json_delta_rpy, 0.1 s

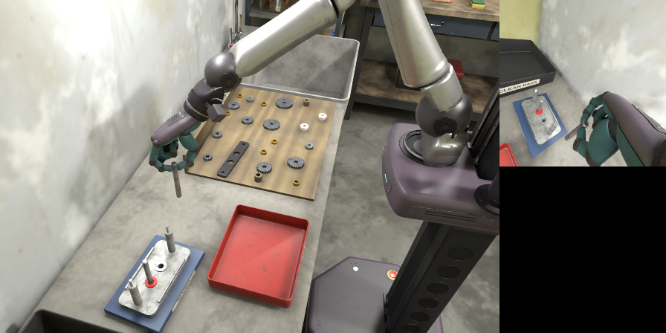R 629 239 1114, -3 18 -98, 92 38 4, 2, tips 19 34 106, 20 56 108, 6 45 62, -10 43 56, -22 42 50. Base. Camera 357 810 1697, 13 -72 -68, -98 -20 1

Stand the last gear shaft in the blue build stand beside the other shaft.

{"arm": {"position": {"x": 7.3, "y": 19.8, "z": -10.7}, "rotation": {"roll": 0.2, "pitch": 0.0, "yaw": 0.5}, "grip": 0.00}}
